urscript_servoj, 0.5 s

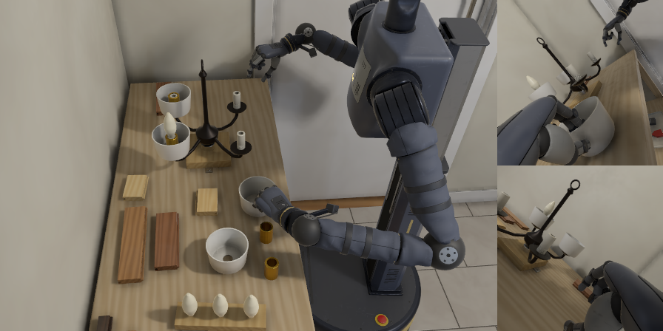R joints -29 24 35 131 79 -55 -40, 393 -324 962, 47 24 -85, 76 38 53, 32, tips 15 14 124, 15 79 126, 6 44 74, -10 40 66, -21 39 60. L joints -28 34 11 122 95 -53 -67, 357 204 888, 28 -45 -85, -46 71 -53, 1, tips 15 -38 124, 24 -54 125, 7 -54 126, -10 -40 62, -21 -39 56. Torso joints 737. Base. Camera 389 1093 1894, 2 -72 -69, -100 -3 0
servoj([-0.5057, 0.4150, 0.6163, 2.2861, 1.3707, -0.9623, -0.6999]) # right
rq_move(170) # right
set_thumb([0.015, 0.014, 0.124]) # right
set_index([0.015, 0.079, 0.126]) # right
set_middle([0.006, 0.044, 0.074]) # right
set_ring([-0.010, 0.040, 0.066]) # right
set_little([-0.021, 0.039, 0.060]) # right
servoj([-0.4973, 0.6020, 0.1960, 2.1372, 1.6633, -0.9297, -1.1689]) # left
rq_move(253) # left
set_thumb([0.015, -0.038, 0.124]) # left
set_index([0.024, -0.054, 0.125]) # left
set_middle([0.007, -0.054, 0.126]) # left
set_ring([-0.010, -0.040, 0.062]) # left
set_little([-0.021, -0.039, 0.056]) # left
set_torso([0.737])
set_base([0.000, 0.000, 0.0000])

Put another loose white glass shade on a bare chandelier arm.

servoj([-0.5047, 0.4155, 0.6151, 2.2851, 1.3697, -0.9622, -0.6995]) # right
set_index([0.015, 0.079, 0.125]) # right
set_middle([0.006, 0.044, 0.075]) # right
set_little([-0.021, 0.040, 0.060]) # right
servoj([-0.4668, 0.6977, 0.2620, 2.2703, 1.6714, -0.9577, -0.9696]) # left
rq_move(255) # left
set_thumb([0.016, -0.053, 0.119]) # left
set_index([0.023, -0.049, 0.123]) # left
set_middle([0.005, -0.045, 0.122]) # left
set_ring([-0.010, -0.041, 0.058]) # left
set_little([-0.021, -0.040, 0.052]) # left
set_base([0.000, 0.000, -0.0002])
